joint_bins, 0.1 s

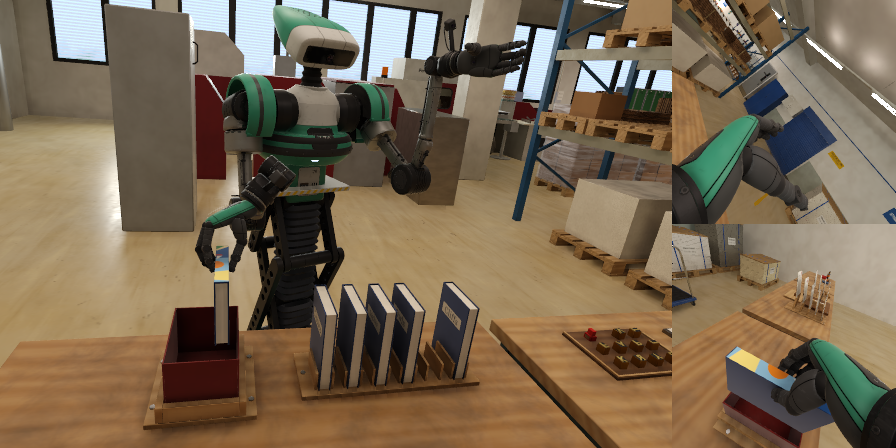R joints 15 4 10 113 -44 -104 80, 437 -436 283, 34 -18 -92, -26 -96 9, 20, tips 16 28 124, 22 64 126, 4 63 125, -12 61 122, -28 60 109. L joints 50 1 1 128 6 -80 90, 504 178 747, 74 -66 12, -66 -75 -8, 96, tips 15 12 123, 21 -106 124, 4 -106 125, -13 -107 122, -28 -104 102. Torso joints 433. Base. Camera 1193 -705 662, -77 55 -33, 55 83 9

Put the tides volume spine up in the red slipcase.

126 127 128 127 128 130 130 12 128 128 128 128 128 128 128 128 128 128 128 128 128 128 128 128 128 128 128 128 128 128 255 128 128 128 128 128 128 128 128 128 128 128 128 128 128 128 128 128 128 128
